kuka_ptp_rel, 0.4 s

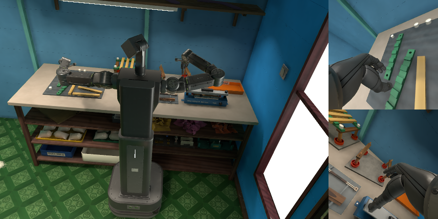R joints 136 79 -119 128 78 -73 50, 451 -300 276, 0 0 -100, 100 0 0, 81, tips 13 -10 103, 18 89 104, 3 90 105, -11 90 102, -24 88 86. L joints 41 80 -44 69 59 -56 43, 484 670 110, 0 0 -100, -66 -75 0, 37, tips 12 -15 105, 17 -64 106, 4 -64 106, -10 -64 102, -24 -65 92. Torso joints 697. Base. Camera -1316 -117 1184, 80 -3 -59, 2 -100 8

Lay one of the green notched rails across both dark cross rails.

L: PTP_REL {A1 2.22, A2 -7.08, A3 -0.62, A4 -4.46, A5 -11.29, A6 -8.44, A7 16.95}
